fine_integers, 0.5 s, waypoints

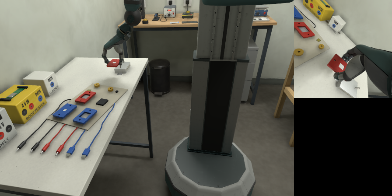R 88 -509 936, 0 0 -100, 3 -100 0, 46, tips 15 15 124, 20 77 125, 4 77 125. Base. Camera 998 -108 1334, -82 -22 -53, -22 97 -7
8834,-50920,93641,31411,394,45,4642,1541,1531,12434,2048,7665,12515,379,7681,12519,0,0,0

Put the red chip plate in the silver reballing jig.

8909,-50911,93660,31412,413,51,3181,1631,3629,12040,2018,6327,12252,408,6848,12332,-10183,-1,1
